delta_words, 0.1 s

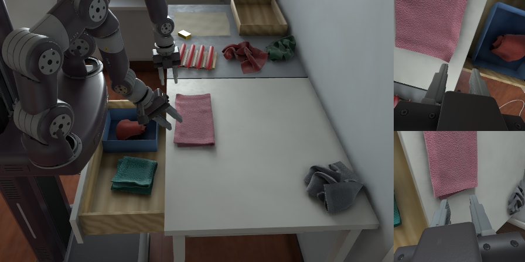R -59 780 896, 63 77 10, 76 -64 11, 35. L -87 776 1129, 7 100 1, -99 7 -15, 39. Base. Camera 1015, 1 67 74, 100 -2 0

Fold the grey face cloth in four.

R right 4 away 3 tipaway 0 L right 0 B500500500
